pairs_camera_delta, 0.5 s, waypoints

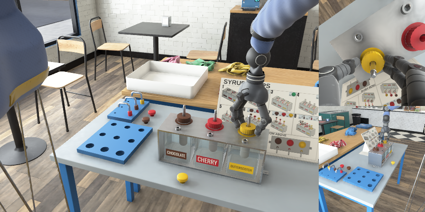R 332 74 1085, 2 90 44, -57 -35 74, 58, tips 0 -41 177, 15 40 178, -15 40 178. Base. Camera 727, -2 -90 -44

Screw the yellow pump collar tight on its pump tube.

position x=+1 y=-1 z=+1 rotation rx=-1.1 ry=-48.8 rz=-23.6 grip=-1 thumb thumb_x=+0 thumb_y=+1 thumb_z=+0 middle middle_x=+0 middle_y=-1 middle_z=+0 | base forward=+0 left=+0 turn_left=+0.0
